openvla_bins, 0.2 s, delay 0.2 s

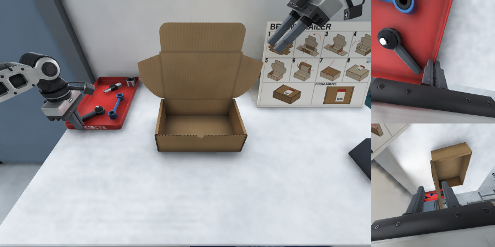R 242 -213 438, -50 61 62, -1 71 -70, 38. L -360 6 556, 0 71 71, -1 71 -71, 3. Base. Head 0 45. Camera 1220, 0 -70 -71

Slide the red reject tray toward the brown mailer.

128 128 128 128 128 128 89 137 139 117 128 123 122 1 128 128 128 128 128
